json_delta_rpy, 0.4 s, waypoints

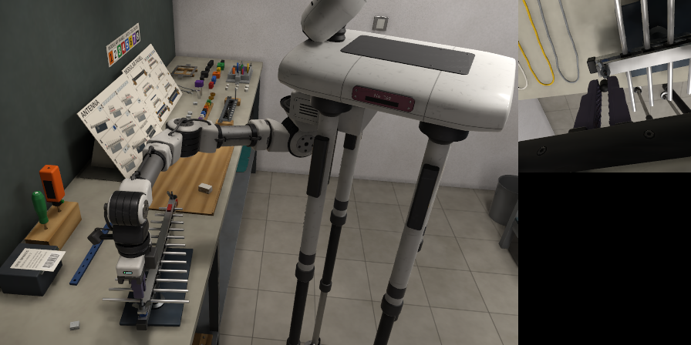R 343 618 171, -1 1 -100, 47 -88 -1, 10. Base. Camera -182 1115 917, 38 -76 -53, -88 -47 4

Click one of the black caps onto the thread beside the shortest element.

{"arm": {"position": {"x": -1.1, "y": -0.9, "z": -9.7}, "rotation": {"roll": 0.1, "pitch": 0.0, "yaw": 0.0}, "grip": 0.00}, "base": {"forward": -0.1, "left": 0.0, "turn_left": 0.0}}
